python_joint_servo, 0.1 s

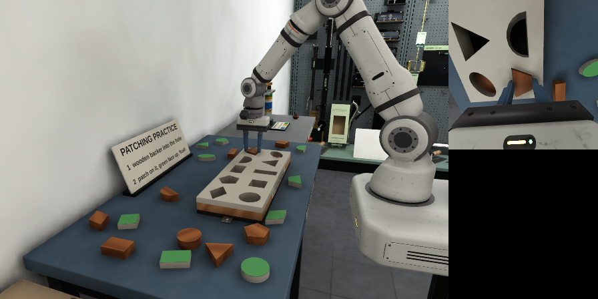R joints 25 27 111 0 41 -111, 503 -208 60, 0 0 -100, 100 -7 0, 38. Torso joints 572. Base. Camera 294 863 420, 27 -91 -32, -96 -28 -1
arm.servo_j([0.437, 0.476, 1.946, -0.006, 0.719, -1.935])
arm.gripper.move(0.038)
torso.move(0.572)
base.move(0.000, 0.000, 0.000)

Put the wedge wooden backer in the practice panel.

arm.servo_j([0.437, 0.475, 1.947, -0.006, 0.719, -1.935])
arm.gripper.move(0.034)
